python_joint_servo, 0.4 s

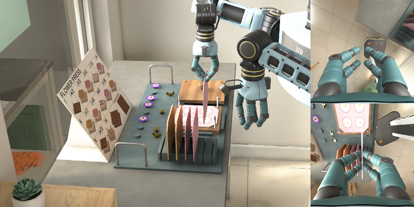R joints 104 52 -82 124 -73 99 99, 368 -154 267, 1 1 -100, -90 43 0, 0, tips 18 -7 130, 19 7 130, -19 7 131, -19 -7 130. L joints 114 66 -87 115 -70 108 -37, 392 261 316, 0 0 -100, 0 -100 0, 8, tips 19 12 131, 19 -12 131, -19 -12 131, -19 12 131. Torso joints 689. Base. Camera 931 1372 1028, -21 -86 -47, -96 27 -5
right.servo_j([1.810, 0.912, -1.439, 2.162, -1.275, 1.736, 1.732])
right.gripper.move(0.000)
right.move_thumb(0.018, -0.007, 0.130)
right.move_index(0.019, 0.007, 0.130)
right.move_middle(-0.019, 0.007, 0.131)
right.move_ring(-0.019, -0.007, 0.130)
left.servo_j([1.990, 1.147, -1.517, 2.015, -1.215, 1.882, -0.641])
left.gripper.move(0.008)
left.move_thumb(0.019, 0.012, 0.131)
left.move_index(0.019, -0.012, 0.131)
left.move_middle(-0.019, -0.012, 0.131)
left.move_ring(-0.019, 0.012, 0.131)
torso.move(0.689)
base.move(0.000, 0.000, 0.000)

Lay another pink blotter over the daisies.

right.servo_j([1.765, 1.416, -1.412, 2.284, -1.177, 1.678, 1.767])
right.move_thumb(0.018, -0.001, 0.128)
right.move_index(0.019, -0.001, 0.127)
right.move_middle(-0.019, -0.002, 0.127)
right.move_ring(-0.019, 0.001, 0.126)
left.servo_j([1.990, 1.145, -1.518, 2.011, -1.217, 1.883, -0.642])
